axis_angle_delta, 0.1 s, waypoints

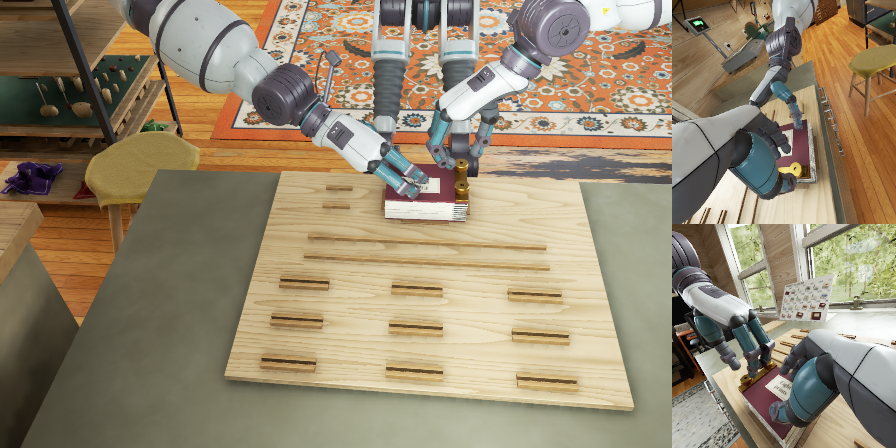R 599 -32 85, -21 69 -70, 89 43 16, 50, tips 22 23 153, 30 93 154, 5 93 155. L 579 60 114, 0 1 -100, -39 92 1, 34, tips 22 -31 153, 34 -85 155, 9 -86 154. Base. Camera 1431 -30 772, -71 -11 -70, -11 99 -5

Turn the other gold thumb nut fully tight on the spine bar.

right position: 0.0 0.0 -0.7; rotation: 0.54 -0.49 0.68 0.8; gripper: 5.4; thumb: -0.9 -0.4 -0.1; index: 0.0 -0.1 0.0; middle: 0.0 -0.1 0.0
left position: -0.5 0.0 -0.3; rotation: -0.14 0.01 0.99 3.5; gripper: 3.4; thumb: 0.0 0.0 0.0; index: 0.0 0.0 0.0; middle: 0.0 0.0 0.0
base: 0.0 0.0 0.0
